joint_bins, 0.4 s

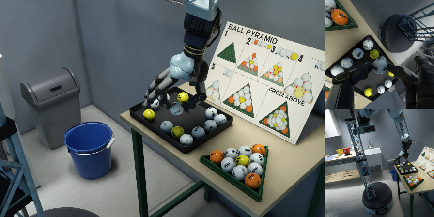R joints 75 82 33 106 -75 37 -115, 400 -332 132, -15 20 -97, -58 78 25, 37, tips 0 -31 176, 30 100 174, 0 29 178, -30 96 176. Torso joints 916. Camera -353 -852 736, 66 51 -56, 59 -80 -3

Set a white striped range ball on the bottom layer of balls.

147 127 131 109 134 134 89 37 128 128 128 128 128 128 128 128 128 128 128 128 125
